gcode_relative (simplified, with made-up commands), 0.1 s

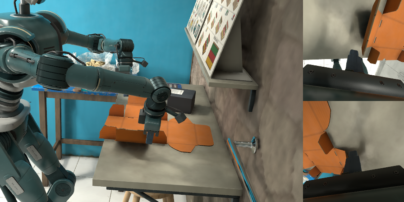R 503 -301 66, -5 32 -95, -10 -94 -31, 0. L 410 131 67, 7 -33 -94, -10 -94 32, 0. Base. Camera 443 -1379 603, 5 94 -35, 100 -3 7

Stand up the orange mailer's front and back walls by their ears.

T1 G91 G1 X6.4 Y11.9 Z3.5 A-2.9 B2.0 C0.4 S14.0
T2 G91 G1 X-5.9 Y-7.2 Z2.3 A2.3 B-2.9 C0.6 S15.0
